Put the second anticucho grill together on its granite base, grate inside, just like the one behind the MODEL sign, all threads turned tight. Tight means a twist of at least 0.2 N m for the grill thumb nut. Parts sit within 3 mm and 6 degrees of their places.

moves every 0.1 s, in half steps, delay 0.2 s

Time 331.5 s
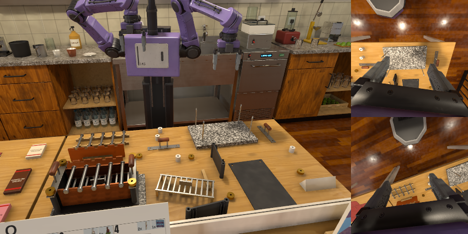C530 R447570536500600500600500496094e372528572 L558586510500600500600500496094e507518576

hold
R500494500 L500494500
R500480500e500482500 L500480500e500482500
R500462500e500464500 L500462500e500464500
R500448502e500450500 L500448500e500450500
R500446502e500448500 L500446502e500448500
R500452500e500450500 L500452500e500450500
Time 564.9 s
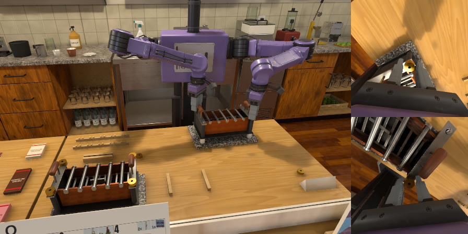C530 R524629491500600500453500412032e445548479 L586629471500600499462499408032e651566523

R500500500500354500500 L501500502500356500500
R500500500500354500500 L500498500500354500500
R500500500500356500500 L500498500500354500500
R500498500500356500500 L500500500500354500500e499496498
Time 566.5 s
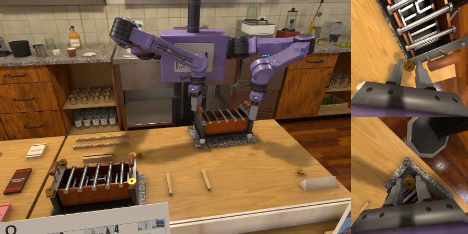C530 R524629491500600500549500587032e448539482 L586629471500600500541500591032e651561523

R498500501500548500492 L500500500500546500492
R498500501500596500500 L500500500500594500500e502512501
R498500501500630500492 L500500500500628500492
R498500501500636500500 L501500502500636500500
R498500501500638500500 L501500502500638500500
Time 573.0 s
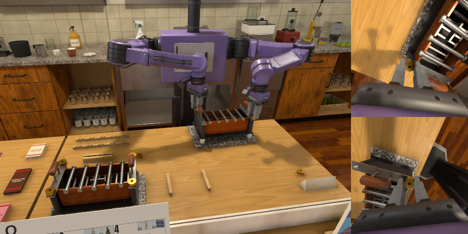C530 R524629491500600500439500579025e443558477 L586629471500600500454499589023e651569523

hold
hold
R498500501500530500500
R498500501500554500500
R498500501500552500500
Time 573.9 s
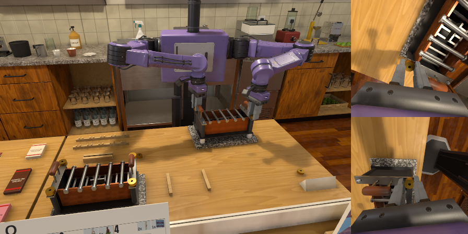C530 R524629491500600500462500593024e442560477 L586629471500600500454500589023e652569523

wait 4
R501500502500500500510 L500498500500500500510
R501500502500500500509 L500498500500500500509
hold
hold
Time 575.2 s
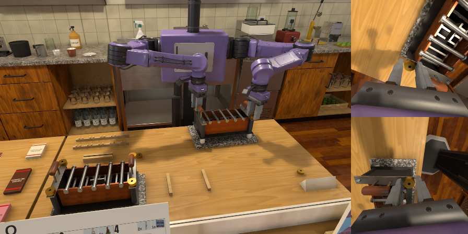C530 R524629491500600500463500593033e443560477 L586629471500600500454499589032e652569523

R463430471500468500500 L516442475500460500500
R441448452500452500500 L524464460500442500500
R419472435500436500500 L530494450500428500500e494498487
R408488424500426500500 L534512443500422500500e493506483
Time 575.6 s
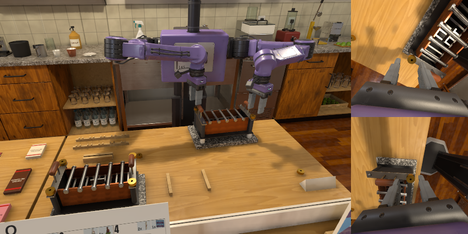C530 R520617488500600500451500587045e435552481 L588618468500600500440500580044e651565523

R403502421500422500500 L536522442500418500500
R402510419500420500500 L536524442500416500500
R401518422499420502500 L536524444500416500500
R401526420499420502500 L536524442499416498500
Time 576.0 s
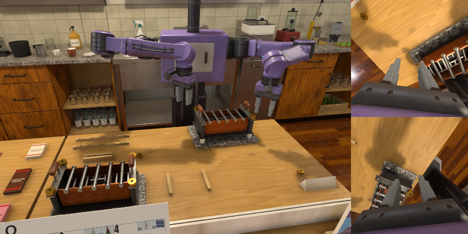C530 R506614477501600500422501563045e423551487 L593619459500600500413500549044e650566521

R401536420498420501500 L536524442498418499500
R400546418500418500500 L536524442498418499500
R401556420500418500500 L536524442498418501500
R401564420499420502500 L536524442500416500500e487504475
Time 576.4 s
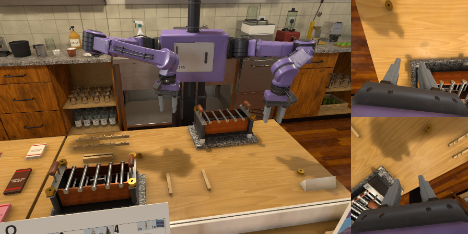C530 R487620461501600500401501512045e410553497 L600624448500600500400500492044e648565516

R403570421498422501500 L536524442500416500500e483506469
R408574424498424501500 L536524442499416498500
R422576437498436501500 L536524442498418499500
R439574453499450502500 L536524442498418499500
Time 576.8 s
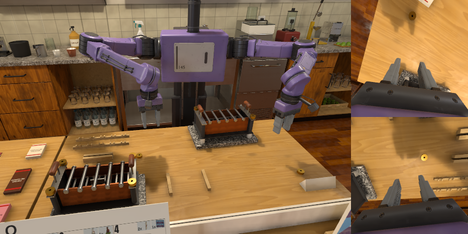C530 R469631447501600501407501463045e407557499 L607628437499600501417500444044e645566510

R463560471499470502500 L536524442498416499500
R484542486498484501500 L536524442498416501500e473504462
R495522495 L536526444500418500500e471510464
L536528444499420498500
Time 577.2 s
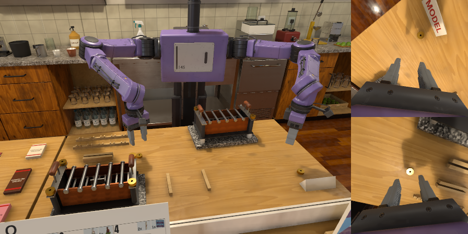C530 R460642439500600501420501440045e407560498 L612632428500600500450500413044e642565506

L530536452499430498500
L524542460498442499500
L516542475498462499500
L509534487498480501500
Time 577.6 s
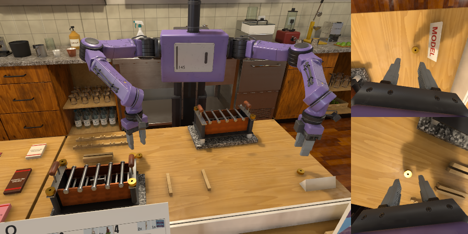C530 R459644438500600500422500438045e407561498 L619639417500600501502501400044e635568497

L503520495
hold
hold
hold
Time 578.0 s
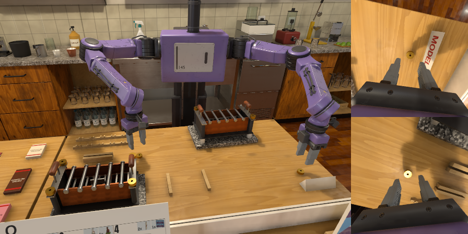C530 R459644438500600500422500438045e407561498 L621644415500600500515500401044e633569496

R501512502 L500512500499500498500
R503526503 L502526499
R504548505501502502500 L504548499
R505564505 L504562499
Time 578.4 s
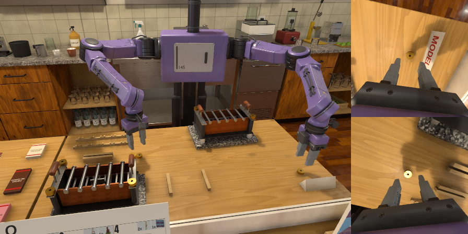C530 R459645439500600500422500438045e407561498 L621645415500600500515500401044e633569496

R504568505 L502568499e490536494
R503560503 L502560499
R501542502 L500542500
R501526502 L500524500
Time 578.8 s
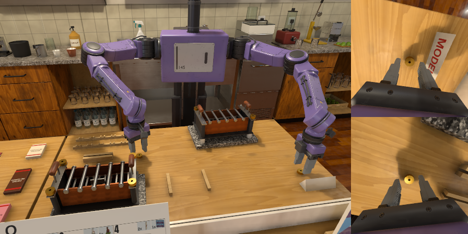C530 R460657439499600500421500438045e409566495 L621657415500600500515500401044e631576494

L500512500
hold
hold
R500500500
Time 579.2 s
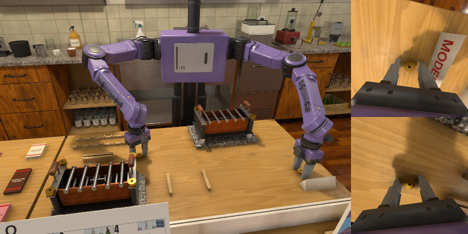C530 R460661440500600500421500439045e409568495 L621661415500600500515500401044e630577493

R500500500500500500460 L500498500500498500460
R500500500500500500460 L500498500500498500460
R500500500500500500470 L500500500500500500460
L500500500500500500490
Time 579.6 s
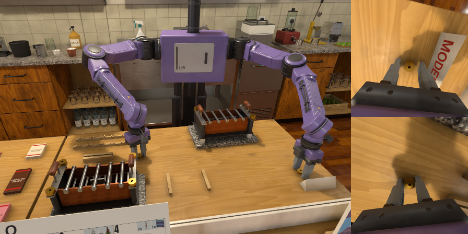C530 R460661439500600500421500439025e409568495 L621660415500600500516500401030e630577493

L501500502500500500490
L501500502500500500490
hold
L500500500
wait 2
